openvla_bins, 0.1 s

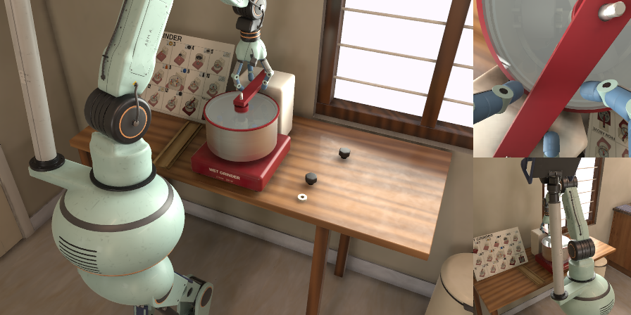R 48 -235 1504, 5 80 60, -90 -23 38, 64, tips 0 -40 146, 34 20 146, -36 20 146. Base. Camera 979, -2 -79 -61

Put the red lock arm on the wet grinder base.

128 123 124 128 127 130 116 128 128 128 128 128 128 128 128 128 128 128 128
